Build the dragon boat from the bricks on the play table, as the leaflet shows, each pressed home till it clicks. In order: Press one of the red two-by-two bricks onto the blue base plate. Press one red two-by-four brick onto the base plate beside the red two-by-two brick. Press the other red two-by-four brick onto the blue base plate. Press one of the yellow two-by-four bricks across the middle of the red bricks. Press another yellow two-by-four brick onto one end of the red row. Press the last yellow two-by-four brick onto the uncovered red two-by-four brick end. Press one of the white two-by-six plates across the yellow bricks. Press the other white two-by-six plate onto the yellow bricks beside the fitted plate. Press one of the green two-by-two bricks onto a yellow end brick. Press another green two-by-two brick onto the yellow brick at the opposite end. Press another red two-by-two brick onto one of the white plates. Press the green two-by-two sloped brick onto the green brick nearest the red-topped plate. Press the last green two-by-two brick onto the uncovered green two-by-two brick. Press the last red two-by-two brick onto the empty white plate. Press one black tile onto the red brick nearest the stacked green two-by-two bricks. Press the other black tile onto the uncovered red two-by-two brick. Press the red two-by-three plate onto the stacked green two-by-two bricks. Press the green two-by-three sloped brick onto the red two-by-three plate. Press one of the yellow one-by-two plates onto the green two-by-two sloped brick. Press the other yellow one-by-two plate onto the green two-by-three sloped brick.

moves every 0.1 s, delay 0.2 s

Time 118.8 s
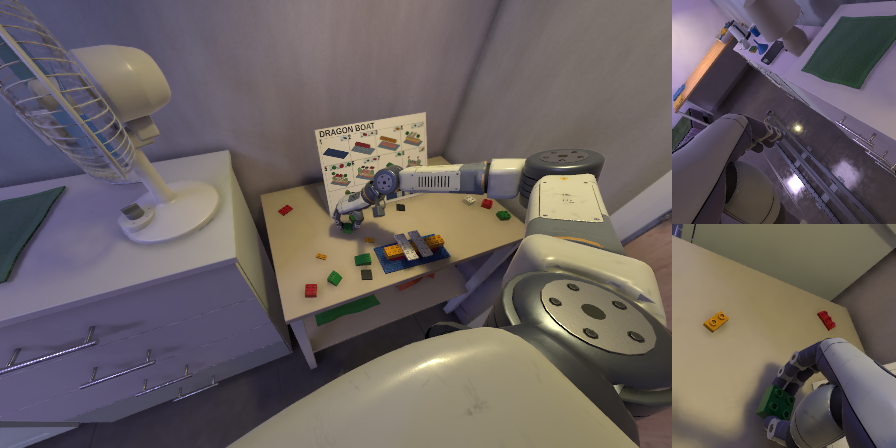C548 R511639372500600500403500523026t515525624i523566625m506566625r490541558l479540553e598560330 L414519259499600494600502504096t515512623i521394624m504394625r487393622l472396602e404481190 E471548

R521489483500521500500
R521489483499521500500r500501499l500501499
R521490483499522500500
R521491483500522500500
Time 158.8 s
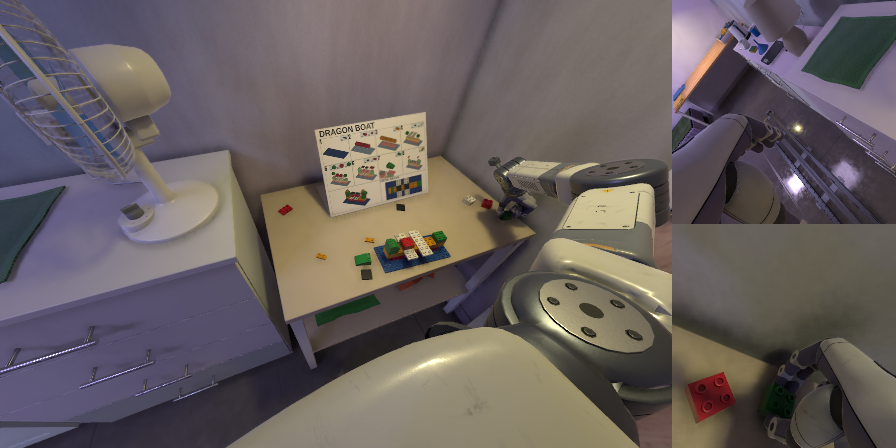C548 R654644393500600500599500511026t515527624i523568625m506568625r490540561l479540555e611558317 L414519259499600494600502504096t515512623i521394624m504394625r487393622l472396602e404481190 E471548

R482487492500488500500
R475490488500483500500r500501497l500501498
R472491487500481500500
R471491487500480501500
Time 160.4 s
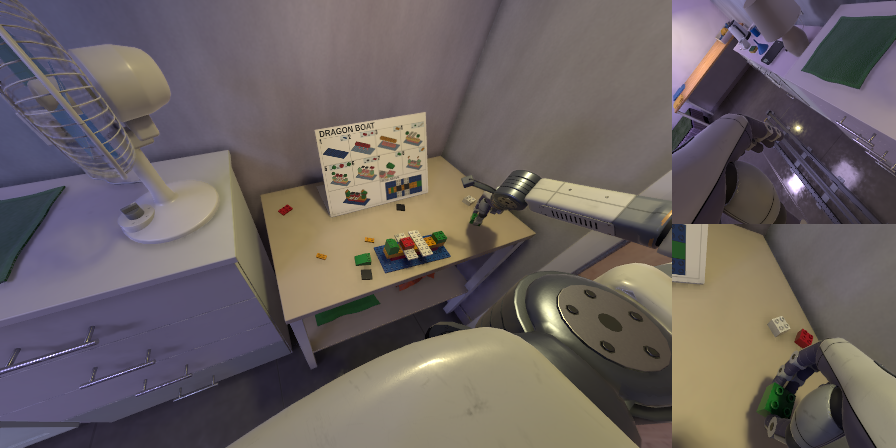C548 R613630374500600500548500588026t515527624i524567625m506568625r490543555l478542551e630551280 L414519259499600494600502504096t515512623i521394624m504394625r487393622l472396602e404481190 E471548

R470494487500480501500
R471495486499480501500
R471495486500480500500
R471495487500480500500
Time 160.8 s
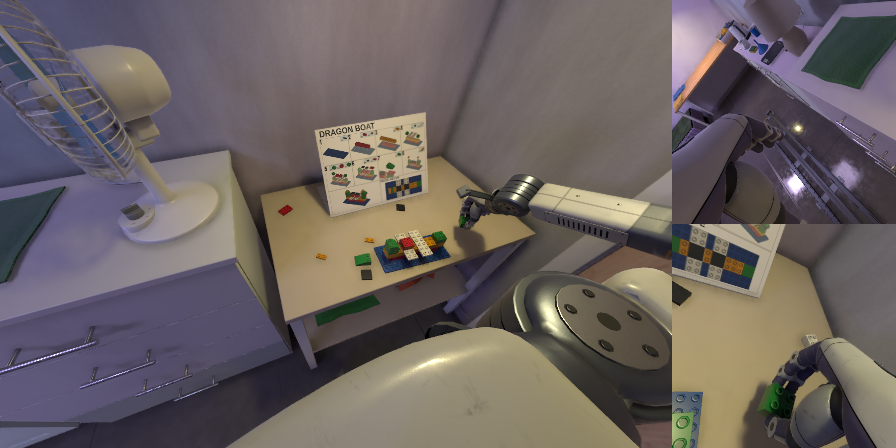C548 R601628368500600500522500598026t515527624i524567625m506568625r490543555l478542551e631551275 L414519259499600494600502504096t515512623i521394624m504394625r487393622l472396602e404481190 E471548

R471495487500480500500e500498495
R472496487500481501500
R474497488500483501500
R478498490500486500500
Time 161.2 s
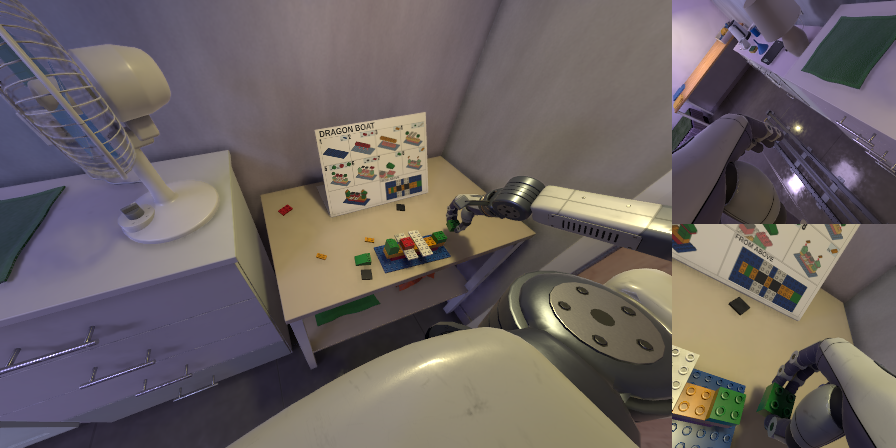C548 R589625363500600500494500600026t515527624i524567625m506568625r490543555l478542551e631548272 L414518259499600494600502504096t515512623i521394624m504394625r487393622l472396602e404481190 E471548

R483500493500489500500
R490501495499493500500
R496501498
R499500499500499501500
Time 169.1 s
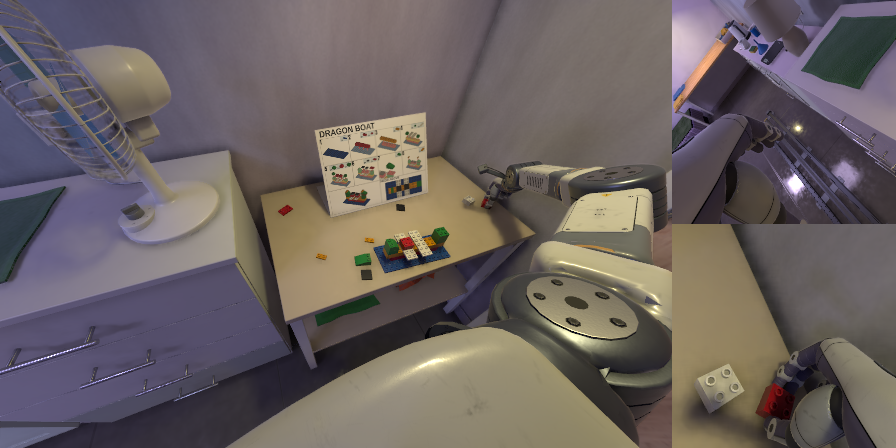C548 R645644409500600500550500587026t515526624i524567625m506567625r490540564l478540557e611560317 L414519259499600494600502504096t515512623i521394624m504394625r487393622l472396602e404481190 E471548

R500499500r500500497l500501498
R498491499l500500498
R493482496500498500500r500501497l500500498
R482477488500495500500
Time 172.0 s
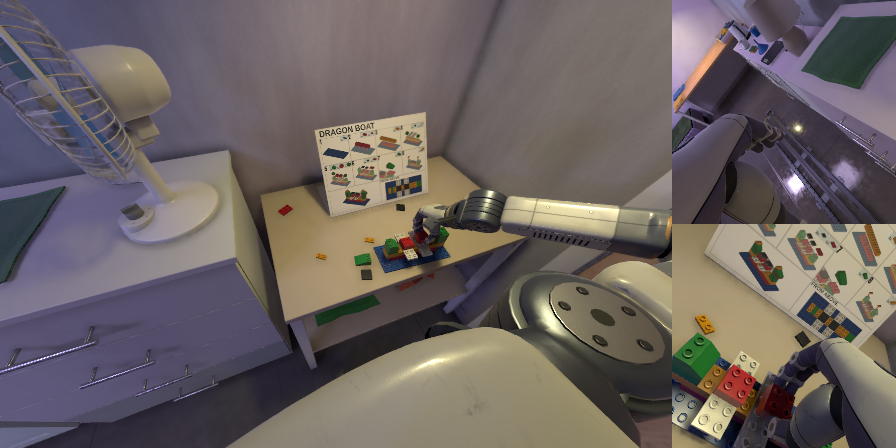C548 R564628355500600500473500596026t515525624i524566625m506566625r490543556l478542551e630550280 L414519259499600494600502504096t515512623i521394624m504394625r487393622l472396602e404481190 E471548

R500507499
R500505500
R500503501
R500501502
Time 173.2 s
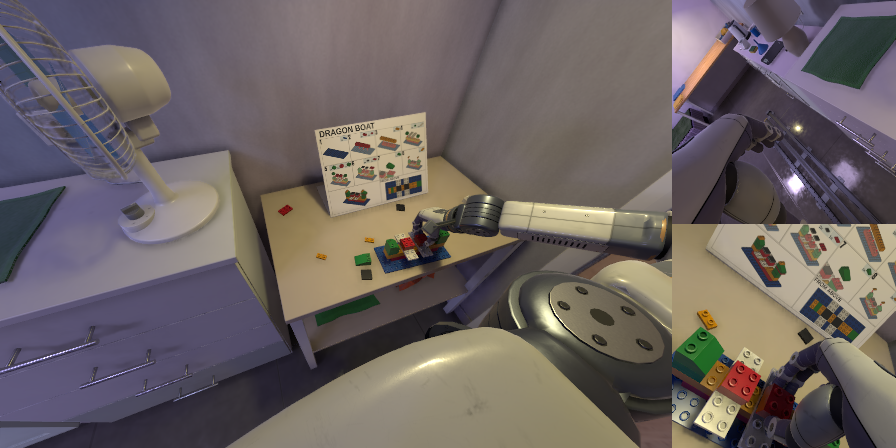C548 R565631354500600500473500596026t515525624i524566625m506566625r490543556l478542551e630550281 L414519259499600494600502504096t515512623i521394624m504394625r487393622l472396602e404481190 E471548

R501501501
R501502500
R501505499
R502507499
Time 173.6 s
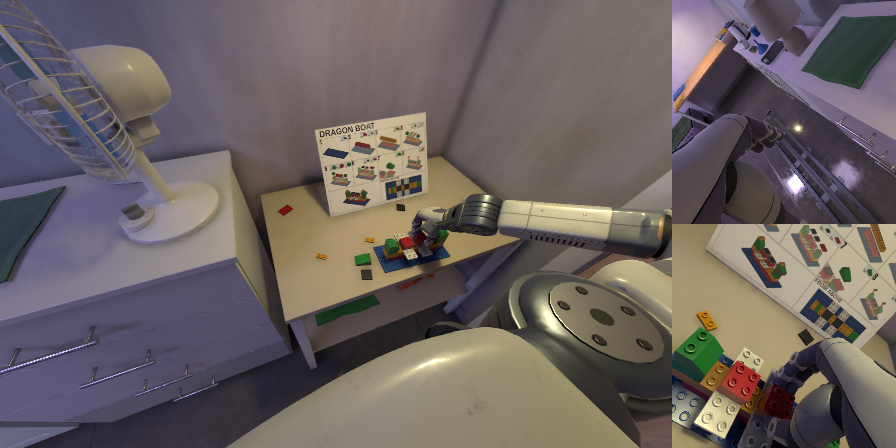C548 R564631355500600500473500596026t515525624i524566625m506566625r490543556l478542551e630550282 L414519259499600494600502504096t515512623i521394624m504394625r487393622l472396602e404481190 E471548

R502510498
R502512498499500500500
hold
hold
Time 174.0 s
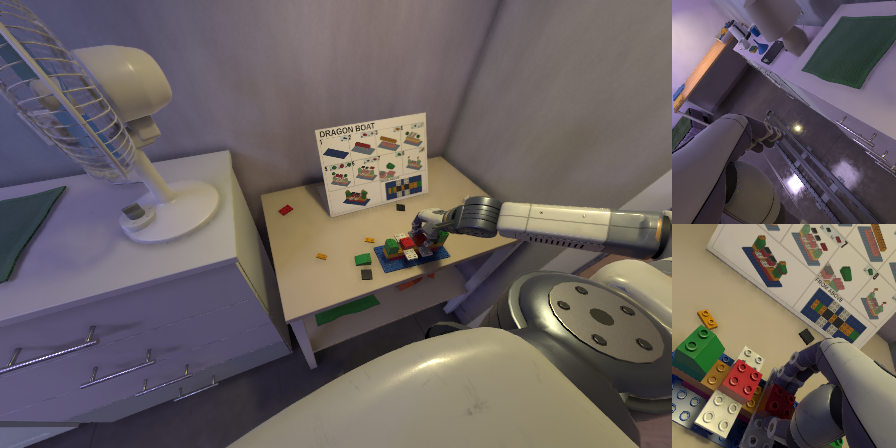C548 R565632355500600501473499596026t515525624i524566625m506566625r490543556l478542551e630550282 L414519259499600494600502504096t515512623i521394624m504394625r487393622l472396602e404481190 E471548

R502507499
R502505499
R501504499
hold
hold
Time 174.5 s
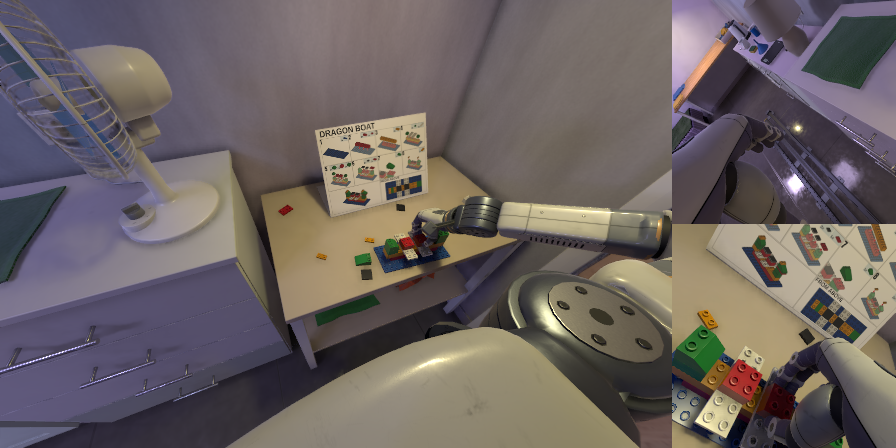C548 R565632355500600501473499596026t515525624i524566625m506566625r490543556l478542551e630550282 L414519259499600494600502504096t515512623i521394624m504394625r487393622l472396602e404481190 E471548

R501503499t501514497i499493499m500493498
R501502499t500499500i500499500m500499500
Rt500498500i500502500m500502500
R501501499t500496500i500504500m500504500
R501500500t500491500i500511500m500511500r500499502l500499501
R501498500t500479499i500525499m500523499r500496503l501498505
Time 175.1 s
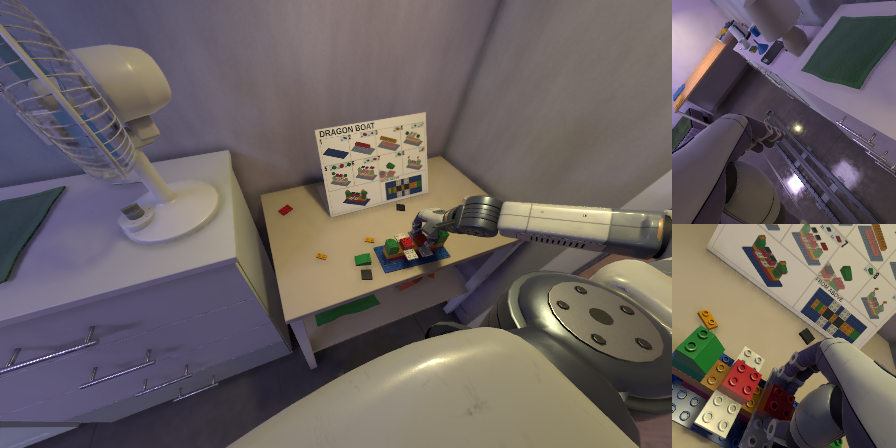C548 R565632354500600500473500596029t515523625i524567626m506567626r490543556l478542551e630550282 L414519259499600494600502504096t515512623i521394624m504394625r487393622l472396602e404481190 E471548

R500492500t500471500i500539497m500530500r500499505l500499503
R500486500t500474498i500528498m500528499r500499504l501498506
R500483500t500483498i500511499m500517500r499501505e502502491
R500485500i500501500r500499505e502501492
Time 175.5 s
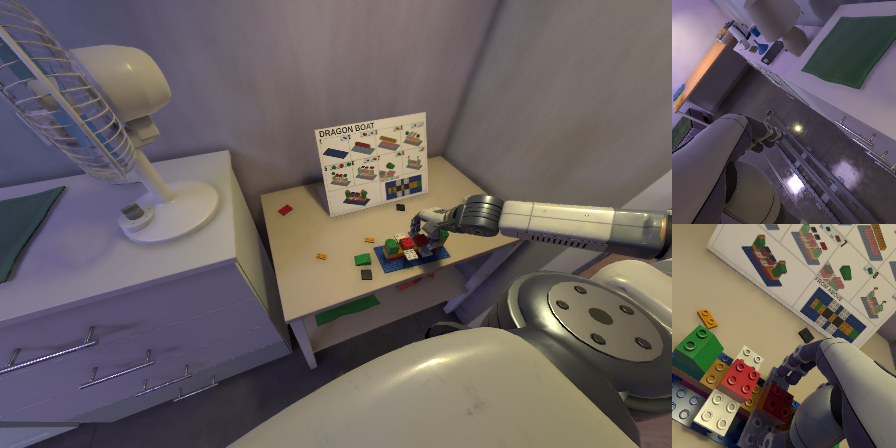C548 R565630354500600500473500596072t515504625i524593626m506590626r490540559l478540554e630549281 L414519259499600494600502504096t515512623i521394624m504394625r487393622l472396602e404481190 E471548

R500490500l500500502
Rr500500502
Rr500500501
Ri500499500
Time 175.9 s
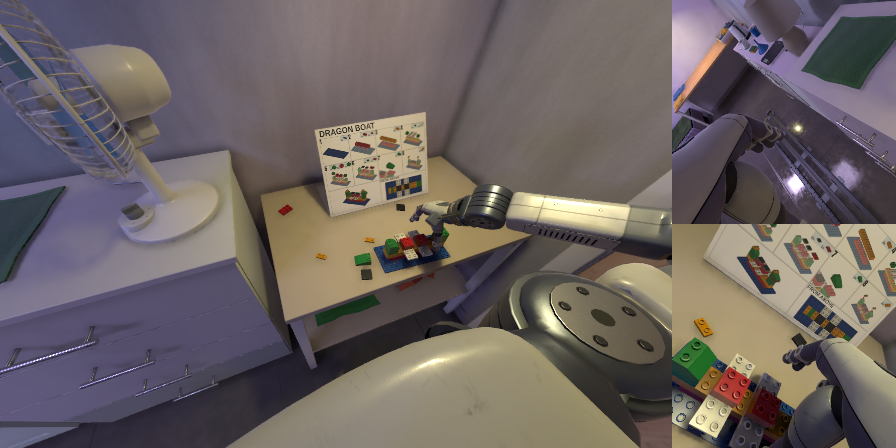C548 R565625354500600500473500596096t515487623i524606624m506607626r490540565l479539559e630549278 L414519259499600494600502504096t515512623i521394624m504394625r487393622l472396602e404481190 E471548

Rt500501500
Ri499500500m500499500
Ri497501500m499482499
Ri494500500m499456487
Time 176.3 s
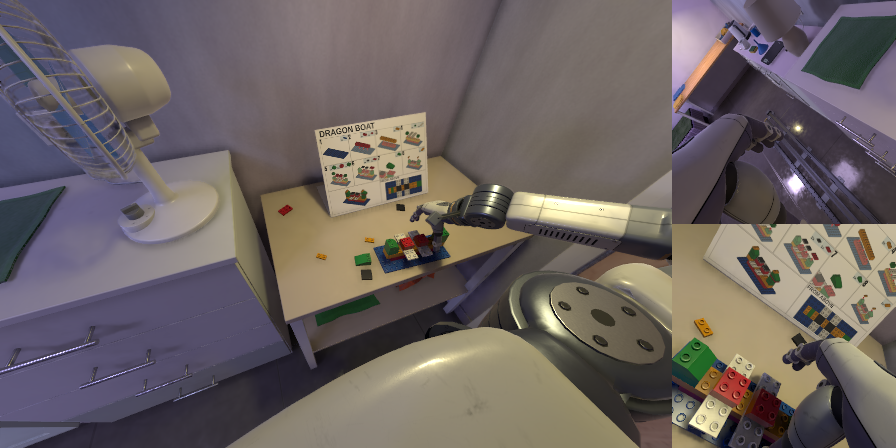C548 R565625354500600500473500596096t515488623i524605624m506607626r490540566l478539559e630549278 L414519259499600494600502504096t515512623i521394624m504394625r487393622l472396602e404481190 E471548

Ri493499500m500443463
Rm501459455
Ri497500500m501481467
hold
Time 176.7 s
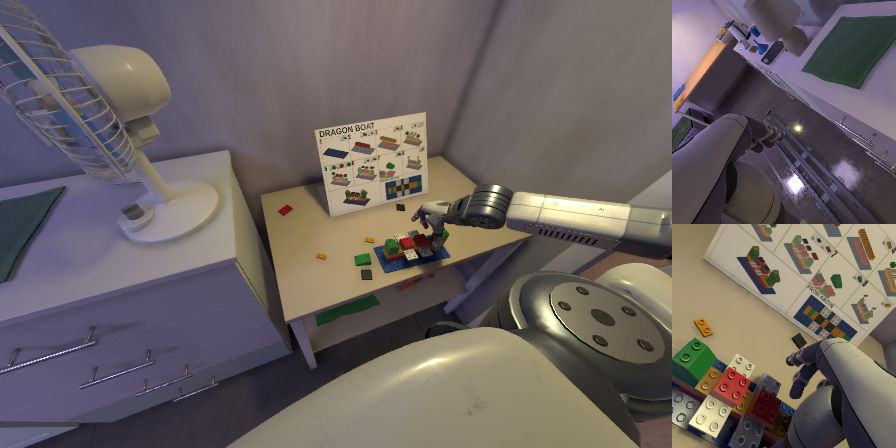C548 R565625354500600500473500596076t515488623i517606624m505553602r490540566l478539559e630549278 L414519259499600494600502504096t515512623i521394624m504394625r487393622l472396602e404481190 E471548

Rm500498493
hold
R500500501500499500500t500513502i499494502
R499499506500496500500t501517499i500488501
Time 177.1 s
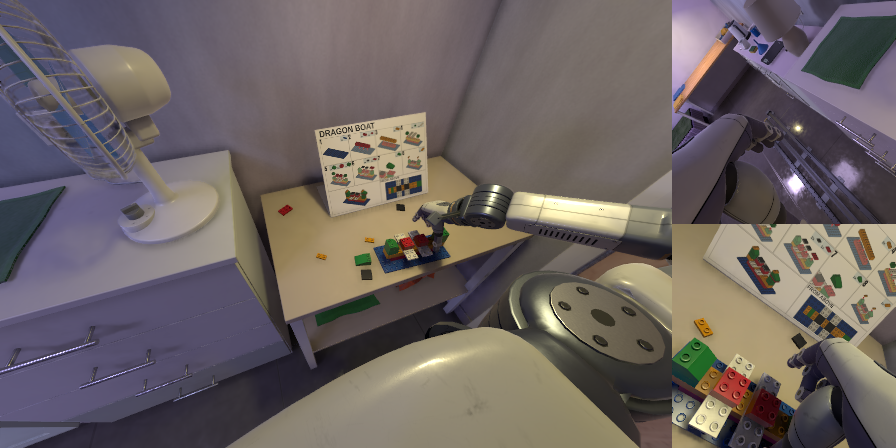C548 R565625354500600500473500596071t515488623i515604624m506543577r490540566l478539559e630549278 L414519259499600494600502504096t515512623i521394624m504394625r487393622l472396602e404481190 E471548

R499499512500492500500t500516496i500488501
R499501519500488500500t500512490i500491497
R499504524500485500500t501512485i500490489
R499506527500482500500t500506490i501488482
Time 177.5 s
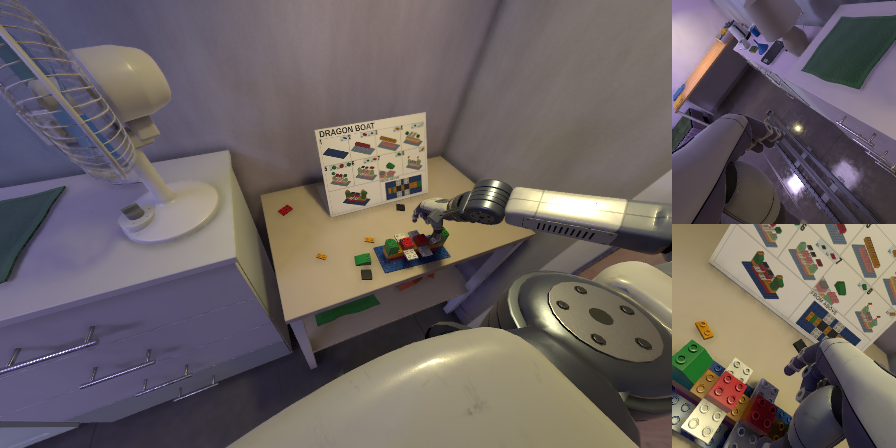C548 R564624357500600500466500594047t515506621i515592626m506543575r490540566l478539559e630549280 L414519259499600494600502504096t515512623i521394624m504394625r487393622l472396602e404481190 E471548

R498507529500481500500t500506492i501490485
R498508529500481500500t500504497i500500502m500500499
R498509530500480500500t501510496i500496504m500500497r500500498l501500498
R499509530501480500500t500502499i500496497m500500499r500500501l501500500
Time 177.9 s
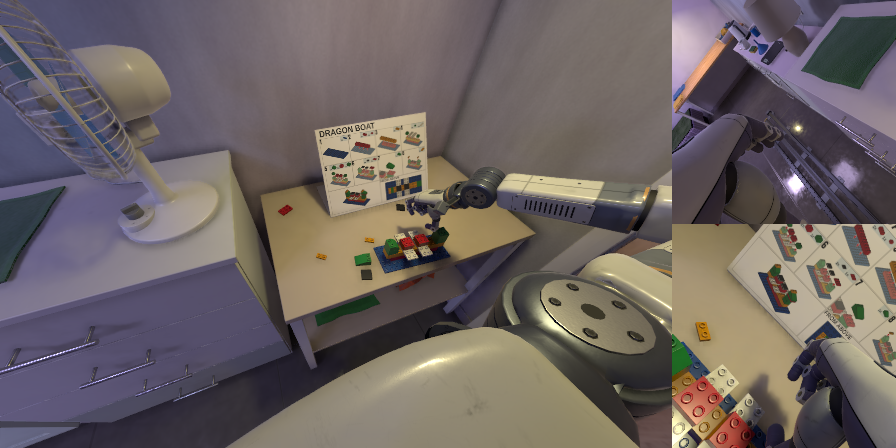C548 R564627368500600499444501583030t516515608i516578608m506543575r490540566l478539559e628548289 L414519259499600494600502504096t515512623i521394624m504394625r487393622l472396602e404481190 E471548

R499510530501480500500t500505499i502490490m500500498r500500499l500500499
R498510529500481500500t500507499i502488491m500500497r500500497l500500498
R498511529500481500500t500499500i500501499m500500501r500500501l500500501
R498511529500480500500t500494500i499507502
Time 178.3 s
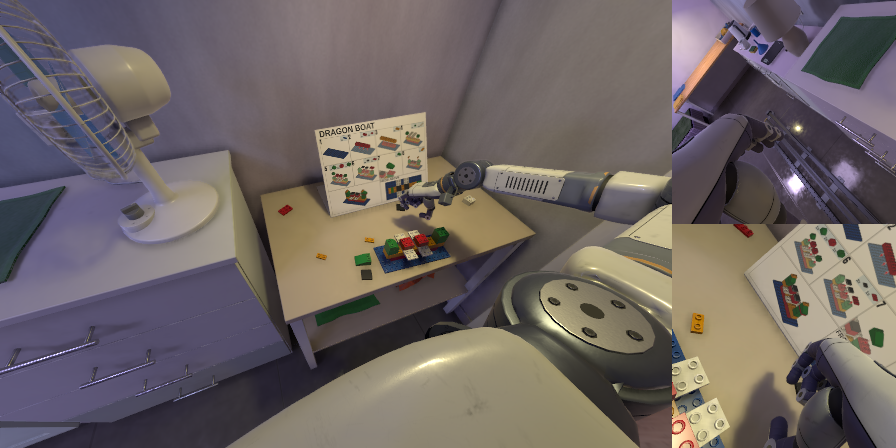C548 R563631380500600500424500565021t516522606i517571606m506543572r490540565l479539558e623551300 L414519259499600494600502504096t515512623i521394624m504394625r487393622l472396602e404481190 E471548

R498513529501480500500t500492501r500500502l500500502
R498513529501480500500r500500501
R498515529500481500500
R498516528500482500500
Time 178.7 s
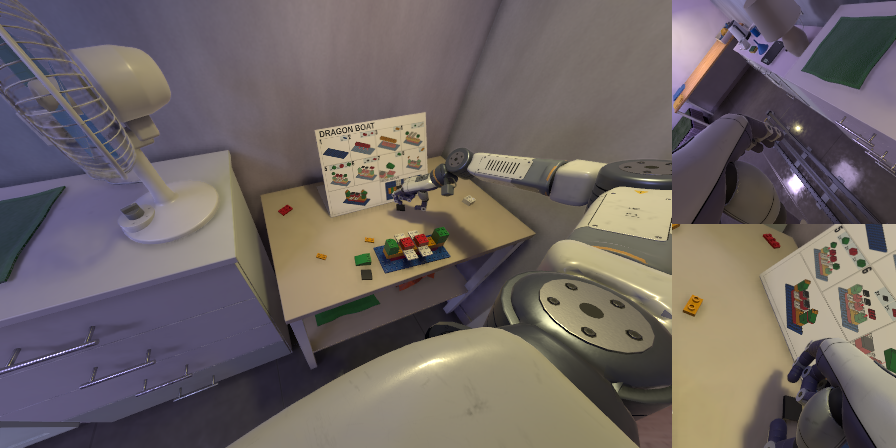C548 R562636392500600500409500542027t516518606i516576607m506543574r490540566l479539559e614555314 L414519259499600494600502504096t515512623i521394624m504394625r487393622l472396602e404481190 E471548

R499517524501485500500e465514530
R500516518501489500500
R500514512501492500500
R500510505
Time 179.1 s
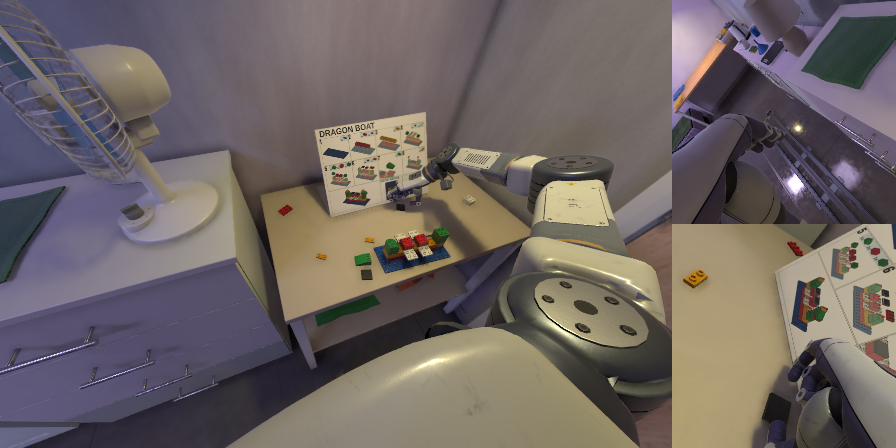C548 R562642402499600500402500519028t516517607i516576607m506543574r490540566l478539559e601562327 L414519259499600494600502504096t515512623i521394624m504394625r487393622l472396602e404481190 E471548

hold
hold
hold
hold
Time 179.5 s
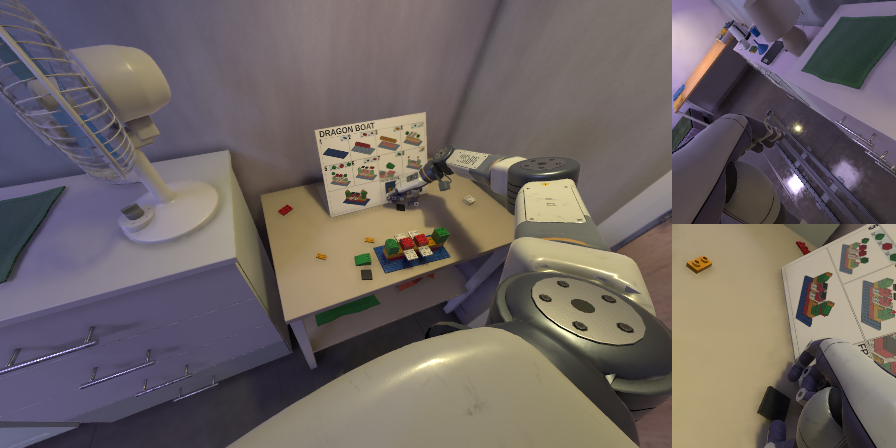C548 R561645405499600500401499514028t516517607i516576607m506543574r490540566l478539559e594565331 L414519259499600494600502504096t515512623i521394624m504394625r487393622l472396602e404481190 E471548

R500501500t500501500i500499500
R500507501t500505500i500495500
R500514501t501505500
R500515500i501495501e495512500
R500510500t501502500i501495501
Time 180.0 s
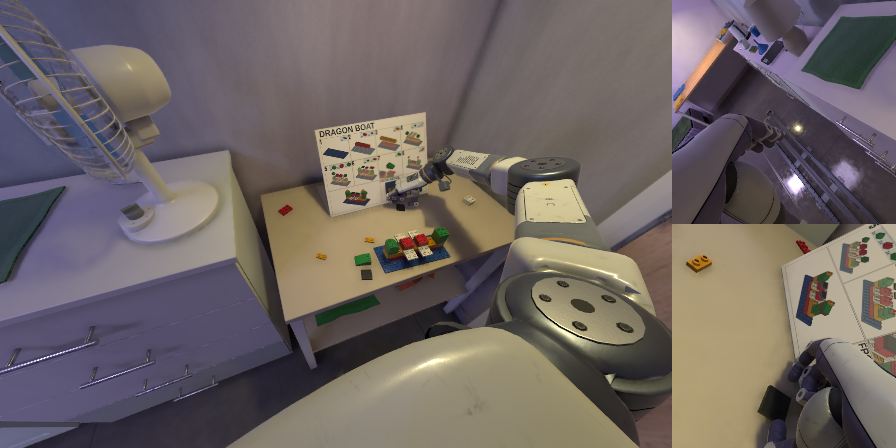C548 R561646405499600500401499514025t516518607i516575607m506543574r490540566l478539559e594566332 L414519259499600494600502504096t515512623i521394624m504394625r487393622l472396602e404481190 E471548

R501505500i500495500
Rt500501500i500495500
Rt500504500i500495500
Rt500500499i500499500
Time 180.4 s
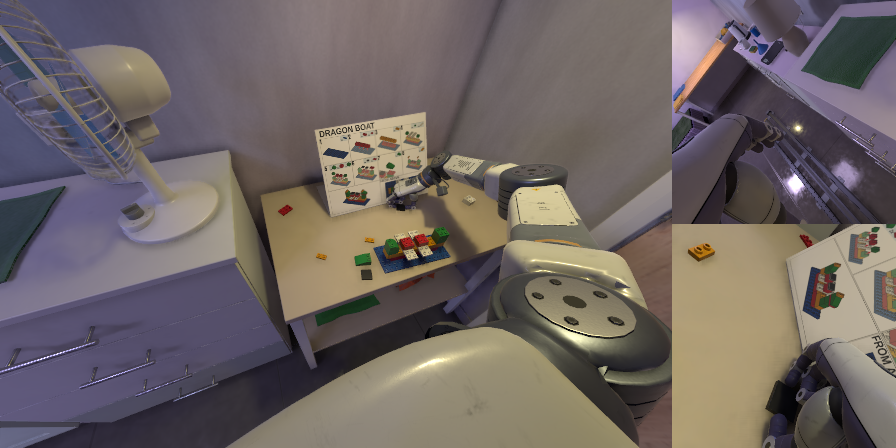C548 R561650405499600500401499514018t517523607i517568608m506543574r490540566l479539559e592569332 L414519259499600494600502504096t515512623i521394624m504394625r487393622l472396602e404481190 E471548

Rt500503499i500498499m500500499r500500498l500500499
Rt500505498i501496498m500500497r500500497l501500497
hold
Rt500505499i501494498m500500497r500500497l501501497
Rm500500497r500500497l501500498
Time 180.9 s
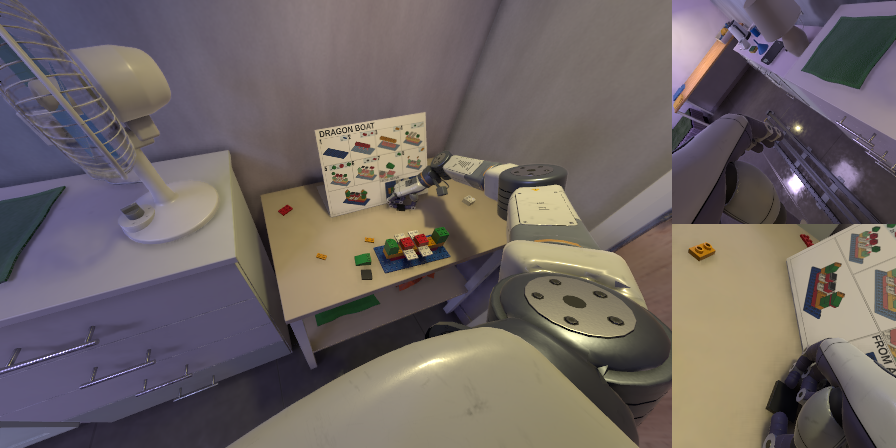C548 R562650405499600500401499514016t517525606i517567607m506543572r490540564l479539558e592569332 L414519259499600494600502504096t515512623i521394624m504394625r487393622l472396602e404481190 E471548

R500498499500501500500m500500497r500500497l500500498
R500492496500503500500m500500497r500500497l500500498
R501486490500507500500
R501484481500512500500i501493498m500500497r500501497l500501498
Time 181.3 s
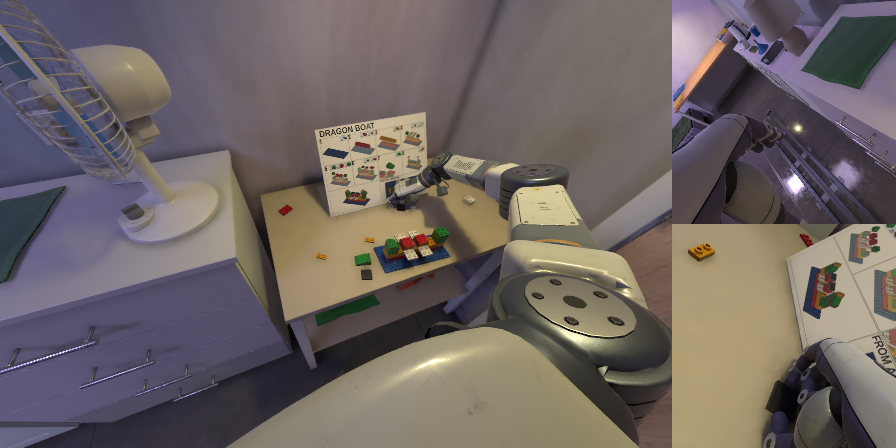C548 R562650405500600500401500515015t517525607i517567608m506543568r491540561l479539555e593569332 L414519259499600494600502504096t515512623i521394624m504394625r487393622l472396602e404481190 E471548

R502484474500516500500
R502484470500519500500m500500497l500501498
R502484470500520500500t500505497m500501498r499501498
R501485470499520500500
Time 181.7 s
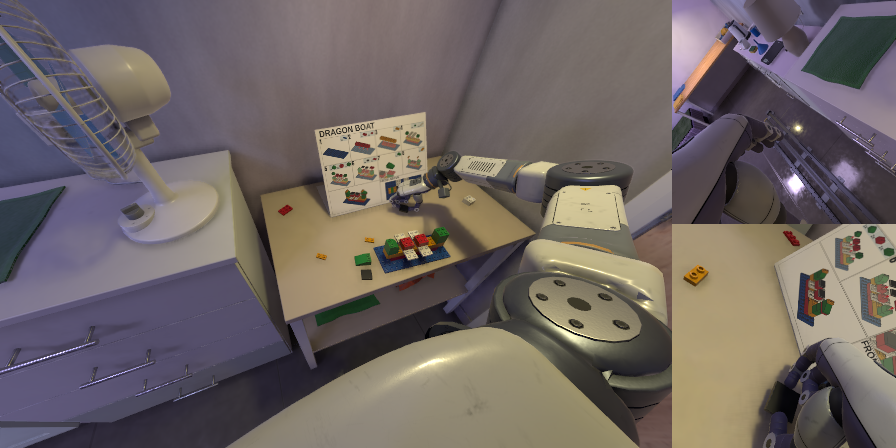C548 R562643397500600500405500533015t517525607i517567608m506543565r491541558l479540553e605562323 L414519259499600494600502504096t515512623i521394624m504394625r487393622l472396602e404481190 E471548

R500485470499519501500
R500485469500520501500m500501499r500502499l500501499
R501485469500520501500
R501486469499520500500
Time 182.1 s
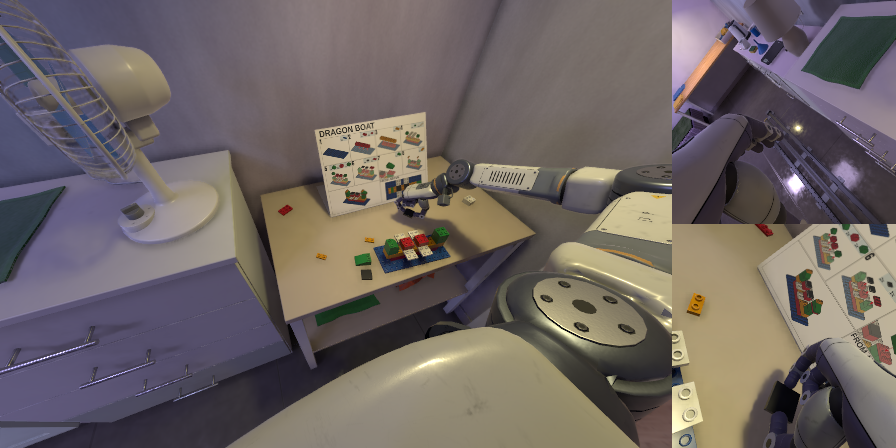C548 R563637385500600500418500557016t517525607i517567608m506544563r490541556l478541551e617554310 L414519259499600494600502504096t515512623i521394624m504394625r487393622l472396602e404481190 E471548

R501487470499520500500
R501487471499520500500e513490471
R502488470500520500500e512493470
R502489470500520500500
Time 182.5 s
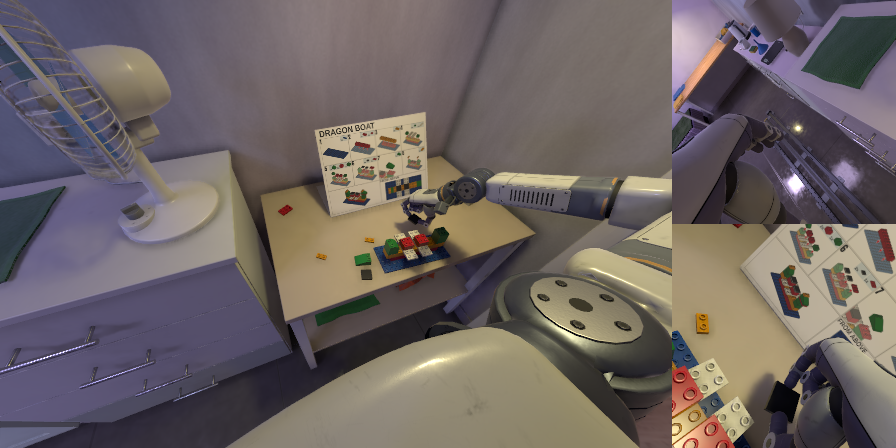C548 R563632372500600500437500578016t517525607i517567608m506545563r490543556l478542551e624549297 L414519259499600494600502504096t515512623i521394624m504394625r487393622l472396602e404481190 E471548

R502491472500519500500
R502494474499518500500
R501498479500515500500
R500504484500511500500
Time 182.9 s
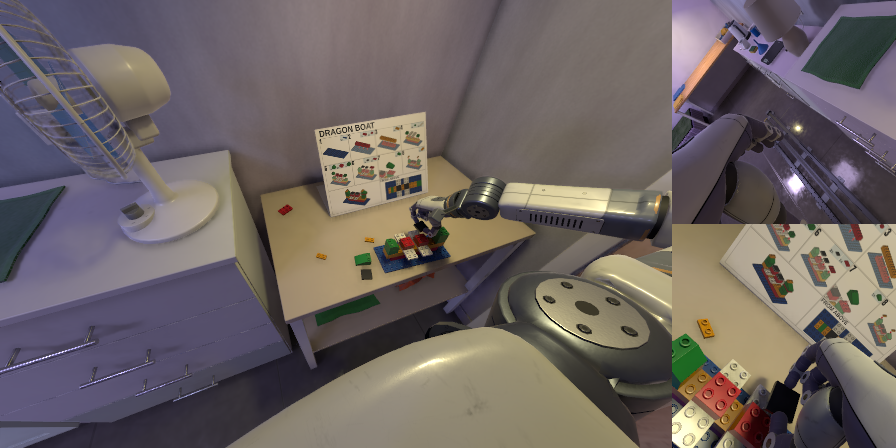C548 R564627360500600500460500592016t517525607i517567608m506545563r490543556l478542551e628546286 L414518259499600494600502504096t515512623i521394624m504394625r487393622l472396602e404481190 E471548

R500505491500507501500
hold
R500501499499501500500
hold
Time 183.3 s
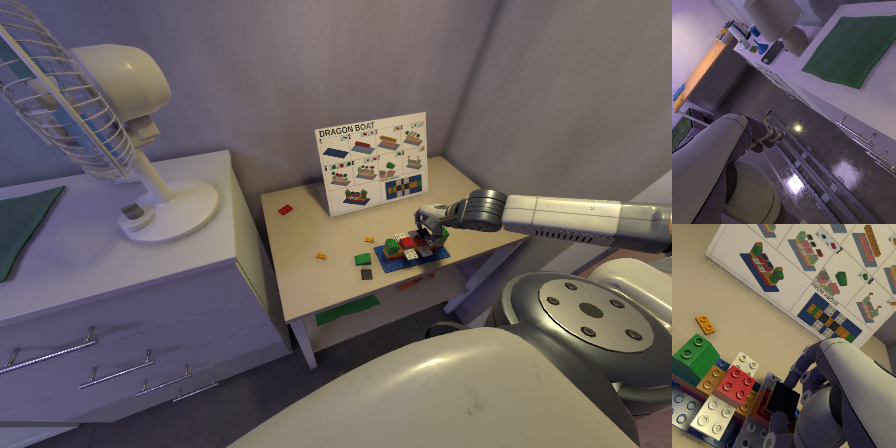C548 R564628355499600500473500596016t517525607i517567608m506545563r490543556l478542551e630547281 L414518259499600494600502504096t515512623i521394624m504394625r487393622l472396602e404481190 E471548

hold
R501505500
R501509499
R501509499
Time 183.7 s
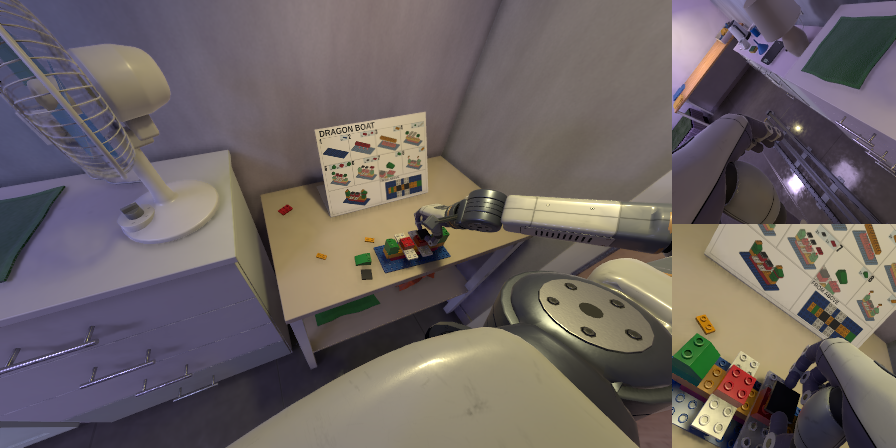C548 R564628354500600500473500596016t517525607i517567608m506545563r490543556l478542551e630547282 L414518259499600494600502504096t515512623i521394624m504394625r487393622l472396602e404481190 E471548

R500505500
R500503502
hold
R501502501
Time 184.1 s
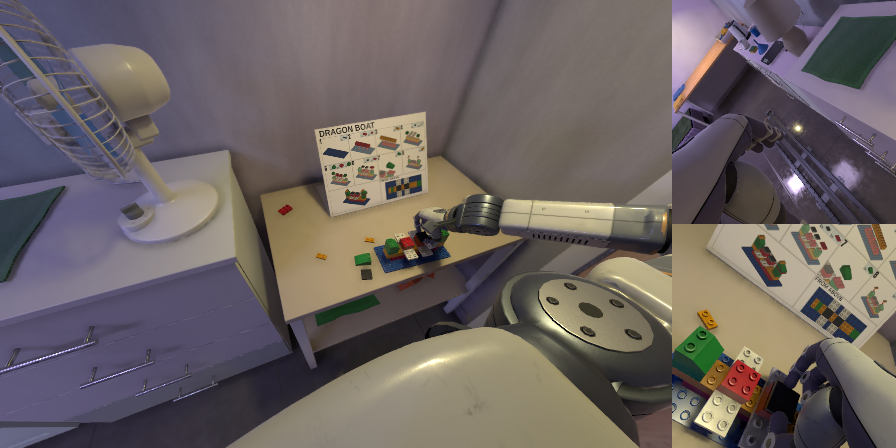C548 R565631354500600499473500596016t517525607i517567608m506545563r490543556l478542551e629547283 L414518259499600494600502504096t515512623i521394624m504394625r487393622l472396602e404481190 E471548

R502501500
R502501499
R501501498
R499501498
R498501500
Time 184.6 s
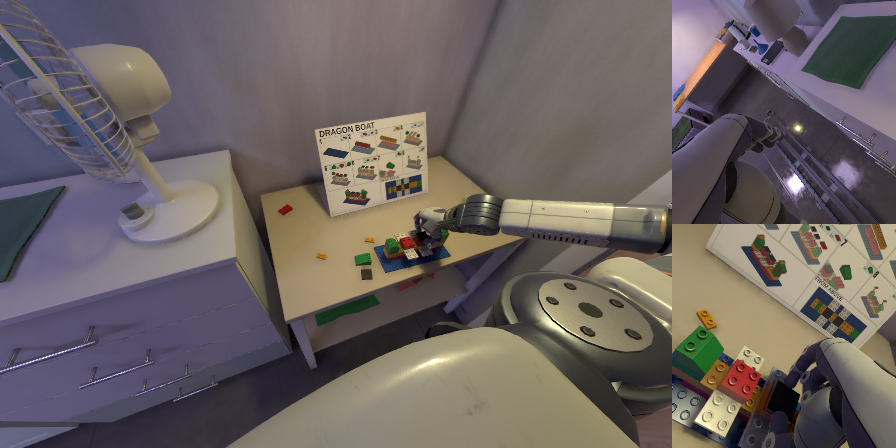C548 R565631354500600500473500596016t517525607i517567608m506545563r490543556l478542551e629547283 L414519259499600494600502504096t515512623i521394624m504394625r487393622l472396602e404481190 E471548

R498501502
R500502503
R501502502
R501503500
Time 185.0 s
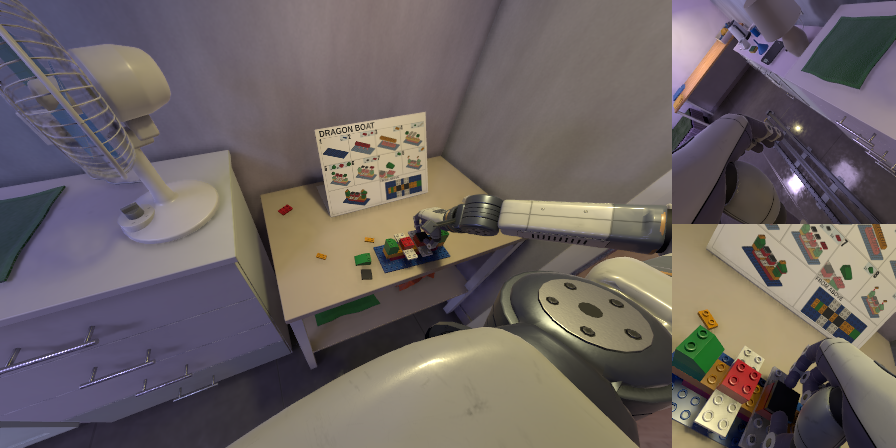C548 R564631354500600499473500596016t517525607i517567608m506545563r490543556l478542551e629547283 L414518259499600494600502504096t515512623i521394624m504394625r487393622l472396602e404481190 E471548

R501504499
R501505499500501500500
Rt500503499
hold
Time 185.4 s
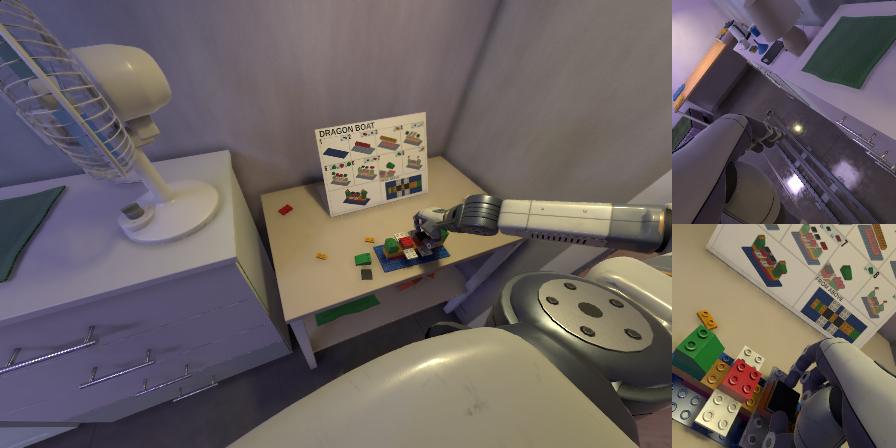C548 R565631355500600500473500596016t517525606i517568608m506545563r490543556l478542551e629547283 L414519259499600494600502504096t515512623i521394624m504394625r487393622l472396602e404481190 E471548

hold
Rt500502500i501496499
R501501500t500501500i500499500
Rt500498500i500502500
Rt499495500i499504500
R500500500t499493501i499507499m500499503r500499502l500499501
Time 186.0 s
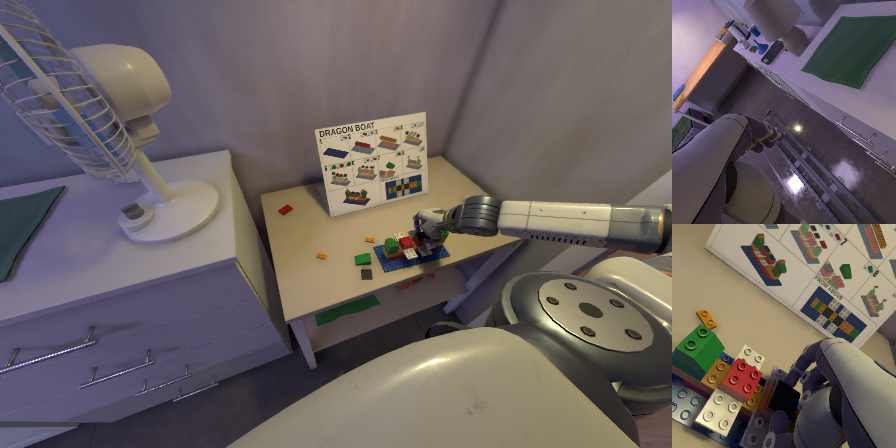C548 R565632355499600500474500597016t517525606i517568608m506545563r490543556l478542551e629547283 L414519259499600494600502504096t515512623i521394624m504394625r487393622l472396602e404481190 E471548

R500497500t499496500m500499507r500497503l501498505
R499494502i500503500m500498507r500498506l500499504
R499493505i500499500m500499507r500499504l501498504
R496494514i500499500m500500505l500499504
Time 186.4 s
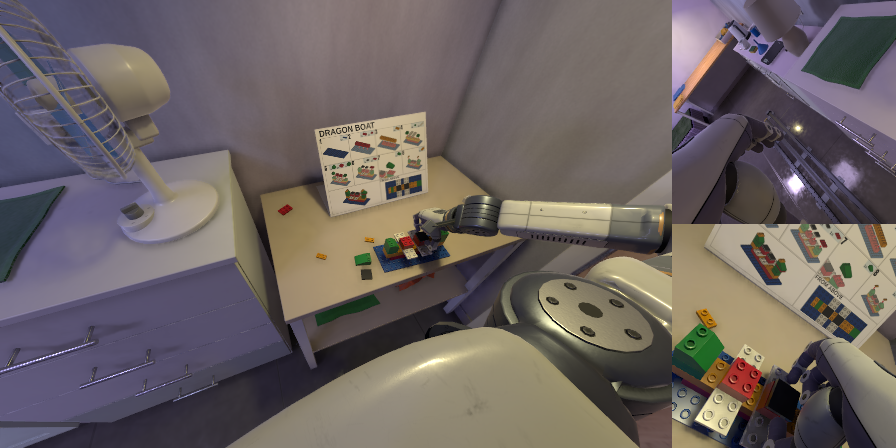C548 R565631354500600500474500597025t516519607i516574608m506544566r490542557l478541552e629547283 L414518259499600494600502504096t515512623i521394624m504394625r487393622l472396602e404481190 E471548

R494497522r500500502l501499504
R494501518r500500502
R498506508m500500501r500500502
R501509500r500500502l500500501
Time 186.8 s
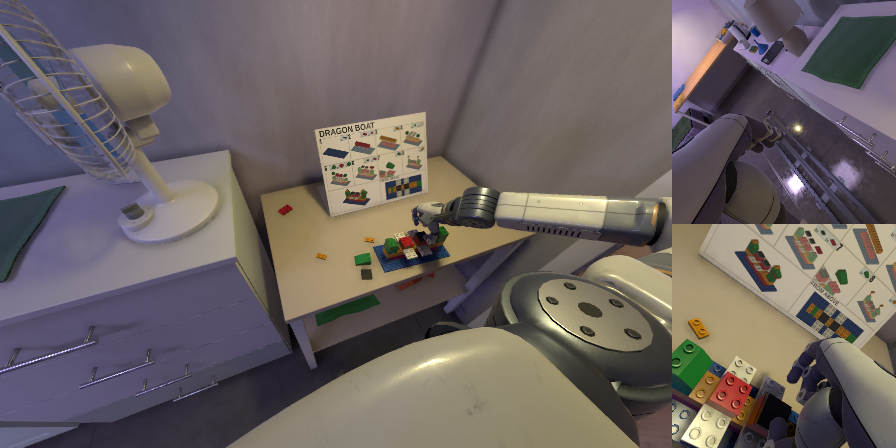C548 R563629359500600500474500597024t516519606i516574608m506543573r490540562l478539558e628548287 L414518259499600494600502504096t515512623i521394624m504394625r487393622l472396602e404481190 E471548

R501511497r500500502
R501514497r500500502
R502516497t501499501
R503516498t502498502
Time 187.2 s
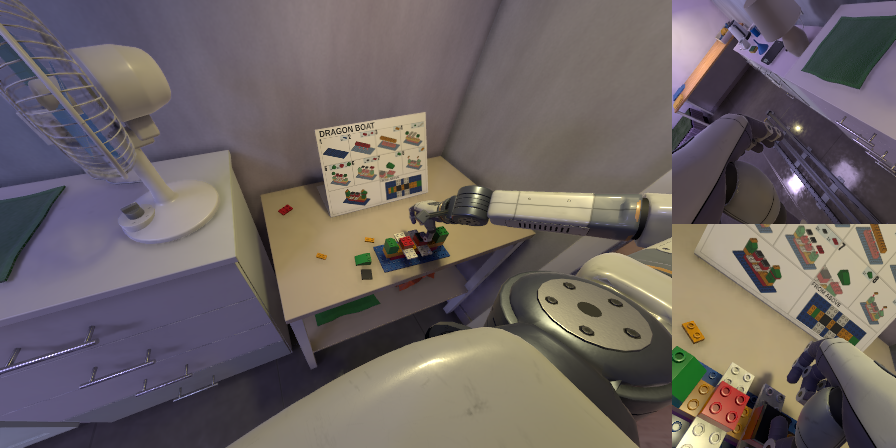C548 R563631362499600500474500597023t516521605i516574608m506543574r490540564l479539559e628548290 L414518259499600494600502504096t515512623i521394624m504394625r487393622l472396602e404481190 E471548

R503514500
R502504502500500500500t503495503
R501495504t503495504e502504495
R500493503t503495504e502503494
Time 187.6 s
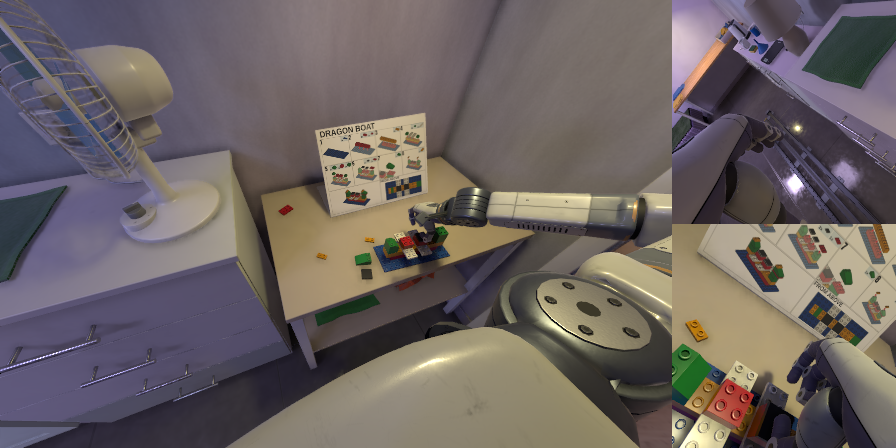C548 R563632362500600499474501597021t514523604i516574608m506543574r490540566l479539559e628548291 L414519259499600494600501504096t515512623i521394624m504394625r487393622l472396602e404481191 E471548

Rt502496502e501500497
Rt499500499
R500499500t498502498
hold
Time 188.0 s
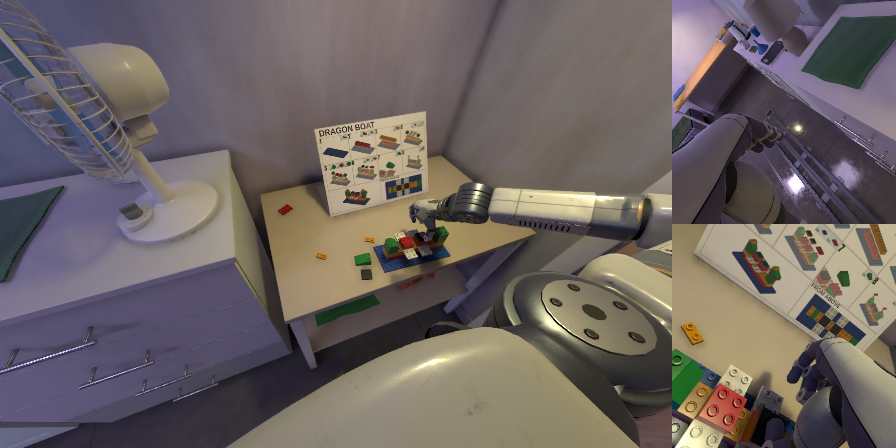C548 R563630361500600499474501597026t518518608i516574608m506543574r490540566l479539559e628549288 L414518259499600494600502504096t515512623i521394624m504394625r487393622l472396602e404481190 E471548

R498497500500498500500t499502499i500498499
R495492497500495500500t500504499i500496499m500500498r500500498l500501498
R490489492500491500500t500501500i500499500m500501500r500500501l501500500
R485490489500486500500i500501500m500500501r500500501l500500501
